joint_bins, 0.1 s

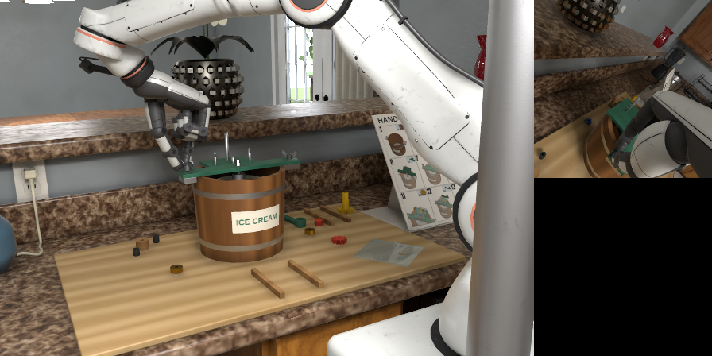R joints -33 36 65 -76 111 72, 674 220 220, 2 -8 -100, 33 -94 9, 0, tips 21 55 177, 23 79 179, 9 64 89, -14 61 79, -31 59 73. Torso joints 572. Base. Camera -346 516 430, 88 -42 -24, -44 -90 -3

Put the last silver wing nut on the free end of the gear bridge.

128 128 128 128 128 128 7 127 123 128 127 133 127 128 128 131 128 126 130 127 128 129 128 128 128 128
